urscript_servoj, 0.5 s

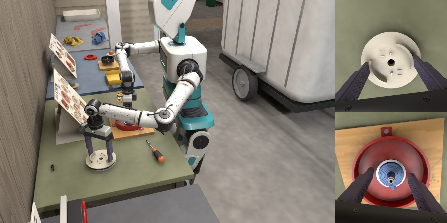R joints 92 -5 -98 89 -88 82 -78, 359 101 908, 0 0 -100, -15 -99 0, 79. L joints 59 51 -49 79 68 -101 74, 521 394 897, 0 0 -100, 82 -57 0, 97. Torso joints 380. Base. Camera 420 1500 1745, -17 -85 -50, -98 20 0
servoj([1.5990, -0.0808, -1.7153, 1.5557, -1.5404, 1.4245, -1.3616]) # right
rq_move(97) # right
servoj([1.0245, 0.8882, -0.8592, 1.3737, 1.1866, -1.7542, 1.2949]) # left
rq_move(61) # left
set_torso([0.380])
set_base([0.000, 0.000, 0.0000])

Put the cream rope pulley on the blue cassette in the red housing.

servoj([1.6879, 0.0464, -1.6393, 1.6357, -1.4606, 1.4978, -1.2596]) # right
rq_move(175) # right
servoj([1.2576, 0.9476, -1.0354, 1.6060, 1.3885, -1.8497, 0.9710]) # left
rq_move(84) # left
set_base([0.000, 0.000, 0.0002])
